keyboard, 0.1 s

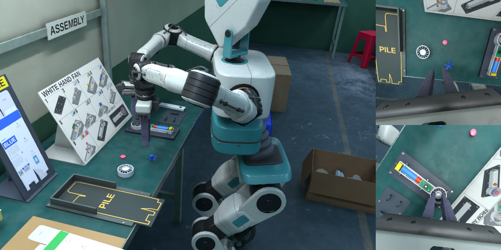R -189 712 1371, -2 100 -8, -97 -4 -24, 18. L -123 649 1094, 0 100 0, 2 0 100, 26. Base. Camera 755, 2 47 88, 100 -4 0

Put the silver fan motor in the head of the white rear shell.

R> f3 w1 x6
